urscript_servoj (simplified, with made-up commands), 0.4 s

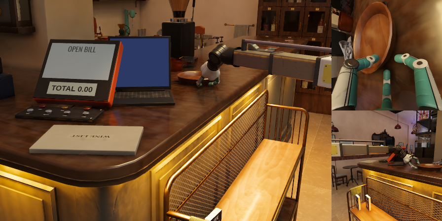R joints 68 161 158 -29 -48 -141, 321 -888 1198, -7 -76 -65, 6 65 -76, 41, tips 0 -28 146, 25 15 146, -25 14 146. Torso joints 878. Camera 1011 697 1583, -28 -91 -30, -96 29 0
servoj([1.1800, 0.161, 0.158, -0.5017, -0.8350, -2.4583])
rq_move(181)
set_thumb([0.000, -0.028, 0.146])
set_index([0.025, 0.015, 0.146])
set_middle([-0.025, 0.014, 0.146])
set_torso([0.878])

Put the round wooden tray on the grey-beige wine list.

servoj([1.1914, 0.168, 0.165, -0.4408, -0.8738, -2.5015])
rq_move(205)
set_thumb([0.000, -0.022, 0.144])
set_index([0.016, 0.010, 0.143])
set_middle([-0.016, 0.010, 0.143])
